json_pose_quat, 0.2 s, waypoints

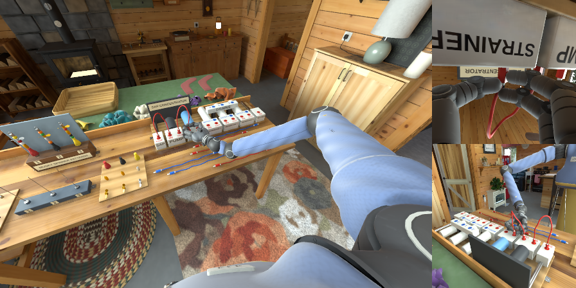R 936 -60 109, 89 45 -9, -46 89 -5, 0, tips 0 -15 160, 15 12 160, -15 2 159. Base. Head -16 46. Camera 115 -11 761, 67 -20 -71, -28 -96 0
{"arm": {"position": [0.936, -0.060, 0.109], "rotation": [0.659, -0.190, 0.714, 0.142], "gripper": 0.000, "thumb": [0.000, -0.015, 0.160], "index": [0.015, 0.012, 0.160], "middle": [-0.015, 0.002, 0.159]}, "base": [0.000, 0.000, 0.000], "head": [-0.279, 0.801]}

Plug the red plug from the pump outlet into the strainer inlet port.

{"arm": {"position": [0.935, -0.060, 0.095], "rotation": [0.656, -0.185, 0.717, 0.147], "thumb": [0.000, 0.008, 0.143], "index": [0.015, -0.007, 0.149], "middle": [-0.015, -0.013, 0.149]}}
